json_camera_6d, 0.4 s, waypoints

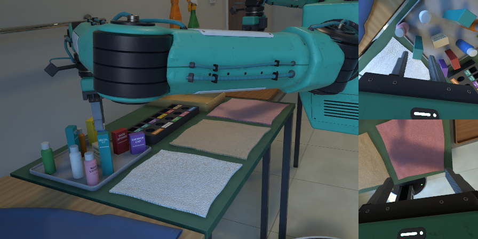R 279 -262 1252, 6 94 33, 57 -30 77, 110. L -199 6 838, 6 94 33, -16 -32 93, 42. Base. Camera 1173, -6 -94 -33
{"right": {"position": [0.279, -0.262, 1.252], "rotation": [-0.822, -0.144, 0.552, 0.567, -0.304, 0.766], "gripper": 0.110}, "left": {"position": [-0.199, 0.006, 0.838], "rotation": [-0.985, 0.107, -0.135, -0.163, -0.319, 0.934], "gripper": 0.042}, "base": [0.000, 0.000, 0.000]}

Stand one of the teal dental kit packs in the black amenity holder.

{"right": {"position": [0.279, -0.262, 1.253], "rotation": [-0.822, -0.144, 0.551, 0.567, -0.303, 0.766], "gripper": 0.110}, "left": {"position": [-0.199, 0.012, 0.839], "rotation": [-0.985, 0.107, -0.135, -0.162, -0.318, 0.934], "gripper": 0.042}, "base": [0.000, -0.001, 0.000]}
